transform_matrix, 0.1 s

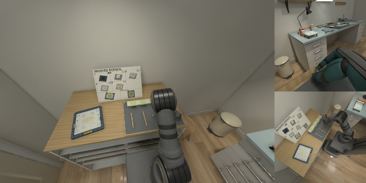R 385 -258 30, 38 -66 -65, -86 -50 0, 2, tips 13 29 105, 13 50 106, 5 37 62. Base. Camera 22 145 660, 73 -13 -68, -17 -99 0
matrix: 0.324 -0.865 0.385 0.385 -0.561 -0.503 -0.658 -0.258 0.762 -0.003 -0.647 0.030; gripper: 0.002; thumb: 0.013 0.029 0.105; index: 0.013 0.050 0.106; middle: 0.005 0.037 0.062
base: 0.000 0.000 0.000

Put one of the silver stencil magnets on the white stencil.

matrix: 0.324 -0.864 0.385 0.385 -0.561 -0.503 -0.658 -0.258 0.762 -0.003 -0.648 0.037; gripper: 0.000; thumb: 0.014 0.033 0.103; index: 0.014 0.045 0.104; middle: 0.005 0.037 0.059
